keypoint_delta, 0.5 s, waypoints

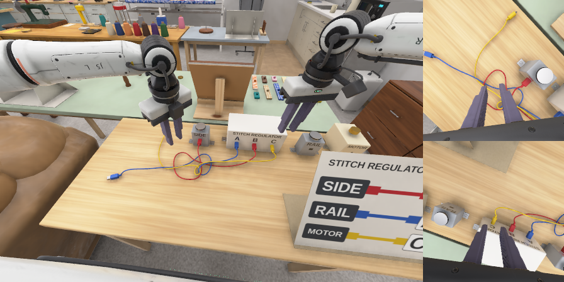R 245 333 358, -1 100 8, -99 0 -14, 28. L -125 369 345, -7 99 7, 68 0 74, 27. Base. Head 6 48. Camera 1347, 0 74 67, 100 0 0

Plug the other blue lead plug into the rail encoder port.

R499500500501500500501500500 L346533471480500498526500475 B500500500
